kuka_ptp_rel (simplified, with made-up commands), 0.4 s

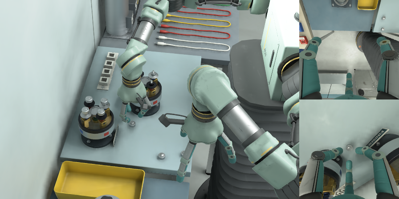R joints 92 4 -112 77 -105 82 -134, 525 21 58, -1 -1 -100, 100 1 -1, 38, tips 0 -27 146, 24 13 146, -23 14 146. L joints 126 78 -95 119 -128 148 -79, 329 412 329, 0 0 -100, 45 -89 0, 142, tips 0 82 147, 71 -41 147, -71 -41 147. Torso joints 385. Base. Camera 429 1178 1266, 2 -71 -70, -100 -5 2

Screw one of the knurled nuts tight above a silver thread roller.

R: PTP_REL {A1 -0.95, A2 -0.32, A3 -0.34, A4 -0.81, A5 -0.29, A6 -0.69, A7 0.03}
R: GRIP(37.5)
